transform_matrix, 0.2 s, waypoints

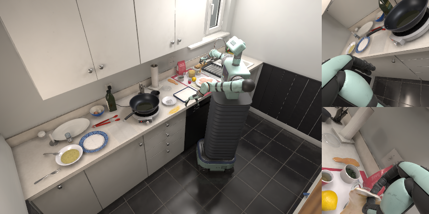R 204 -591 222, 23 -2 -97, 96 -18 23, 0, tips 16 27 90, 17 36 89, 6 38 52. L 395 361 333, 0 0 -100, -100 0 0, 81, tips 13 10 103, 18 -89 104, 3 -89 105. Base. Camera 561 1630 1322, 6 -78 -62, -100 -4 -3
right matrix: 0.180 0.957 0.226 0.204 0.983 -0.180 -0.017 -0.591 0.025 0.225 -0.974 0.222; gripper: 0.000; thumb: 0.016 0.027 0.090; index: 0.017 0.036 0.089; middle: 0.006 0.038 0.052
left matrix: 0.002 -1.000 -0.001 0.395 -1.000 -0.002 0.001 0.361 -0.001 0.001 -1.000 0.333; gripper: 0.081; thumb: 0.013 0.010 0.103; index: 0.018 -0.089 0.104; middle: 0.003 -0.089 0.105
base: 0.000 0.000 0.000

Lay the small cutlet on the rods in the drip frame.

right matrix: 0.483 0.838 0.254 0.128 0.875 -0.457 -0.159 -0.653 -0.017 0.299 -0.954 0.199; thumb: 0.016 0.036 0.085; index: 0.019 0.028 0.083
